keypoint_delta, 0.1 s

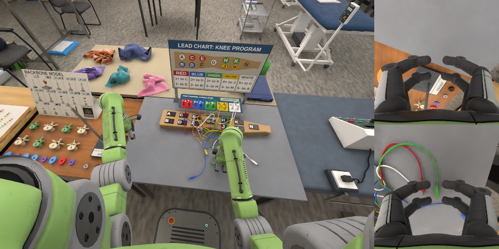R 168 745 281, 0 100 0, -18 0 -98, 19, tips 18 -18 131, 18 17 131, -18 18 131, -18 -18 131. L -309 698 424, 0 100 0, 28 0 -96, 20, tips 19 18 130, 18 -18 130, -18 -18 131, -18 17 131. Base. Camera 1542, 0 82 58, 100 0 0

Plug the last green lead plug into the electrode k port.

R500503499500500496501500505t500500500i500500500m500500500r500500500 L500500500499500504501500496t500500500i500500500m500500500r500500500 B500500500
